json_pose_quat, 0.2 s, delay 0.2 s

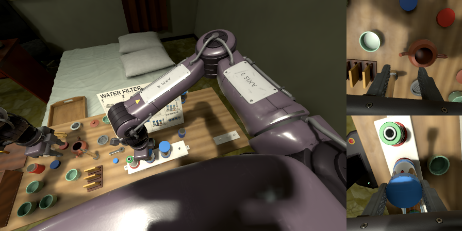R 310 46 929, 0 0 -100, 99 -16 0, 53. L 446 421 931, 0 0 -100, 100 0 0, 44. Base. Camera 121 -19 1483, 51 -17 -84, -31 -95 0
{"right": {"position": [0.310, 0.046, 0.929], "rotation": [0.000, 0.761, 0.649, -0.003], "gripper": 0.053}, "left": {"position": [0.446, 0.421, 0.931], "rotation": [0.001, -0.707, -0.708, 0.000], "gripper": 0.044}, "base": [0.000, 0.000, 0.000]}

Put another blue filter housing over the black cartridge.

{"right": {"position": [0.311, 0.045, 0.925], "rotation": [-0.001, 0.972, 0.235, -0.003], "gripper": 0.048}, "left": {"position": [0.447, 0.422, 0.931], "rotation": [0.001, -0.707, -0.708, 0.001]}}
